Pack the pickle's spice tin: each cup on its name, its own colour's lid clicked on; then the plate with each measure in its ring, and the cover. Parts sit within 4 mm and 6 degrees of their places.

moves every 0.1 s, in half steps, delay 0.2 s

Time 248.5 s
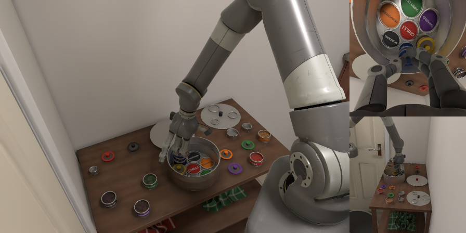C541 R500696433485599500448492415010t500485675i530505674m500518679r470595676e552542409

R501504496500500500500
R501504498498500499500
R499504502496500494500
R497502503493500489500m500481493
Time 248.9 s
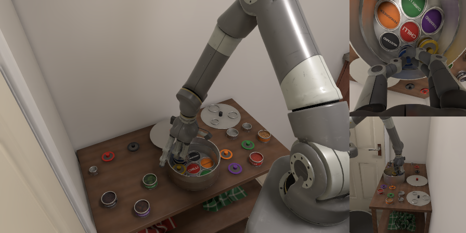C541 R500698433485599500448492415009t500485675i530504674m500518680r470595676e552543410

R492506504493500489500
R492510504494500492500
R494512504496500494500
R495512502
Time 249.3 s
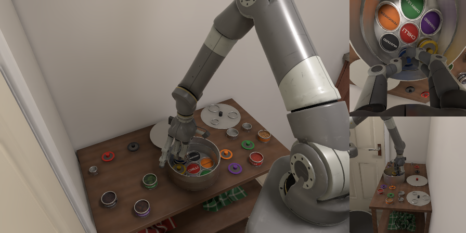C541 R500698433492600496447492415009t500486675i530504674m500519680r470595676e549545411

Rt500511496m500482494
hold
R496508501499500502500
R498498499502500505500
